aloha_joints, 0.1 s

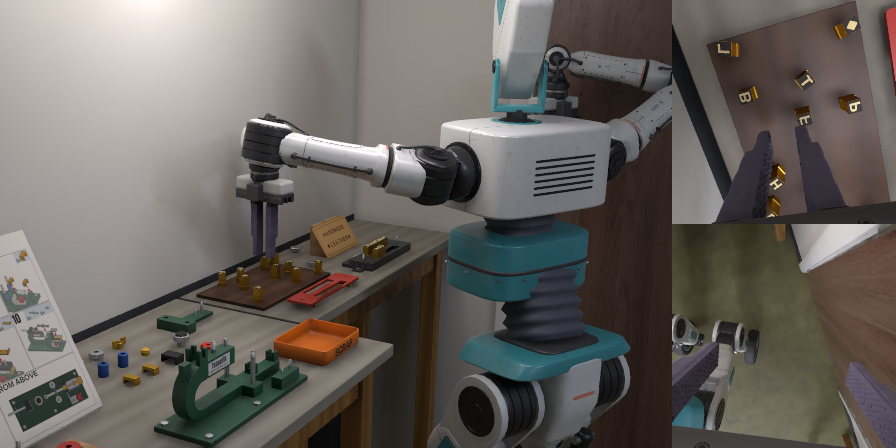R joints 10 115 20 125 -52 98 -139, 280 -340 241, 0 0 -100, 0 -100 0, 128. L joints 110 58 -113 94 -80 83 -36, 481 345 70, 0 0 -100, -94 -35 0, 24. Torso joints 333. Base. Camera -1238 1365 632, 79 -56 -24, -57 -82 2
[1.921, 1.008, -1.980, 1.647, -1.394, 1.453, -0.624, 0.19, 0.170, 2.004, 0.350, 2.187, -0.911, 1.712, -2.434, 1.00, 0.333, 0.000, 0.000, 0.000]

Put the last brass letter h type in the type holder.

[1.948, 1.055, -2.026, 1.592, -1.389, 1.450, -0.391, 0.19, 0.170, 2.003, 0.349, 2.188, -0.912, 1.711, -2.434, 1.00, 0.333, 0.000, 0.000, 0.000]
